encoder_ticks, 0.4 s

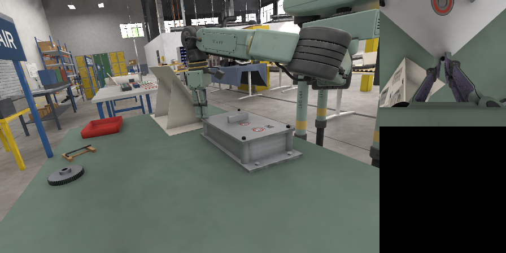R joints -18 102 73 109 73 102 153, 577 -278 954, 0 0 -100, 93 38 0, 9. Torso joints 614. Base. Camera 1068 248 1139, -60 -74 -30, -75 65 -12
1848,3203,2879,3283,2883,3208,3793,9,614,0,0,2048

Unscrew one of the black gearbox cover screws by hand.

1825,3261,2919,3281,2844,3151,3260,0,614,0,0,2048
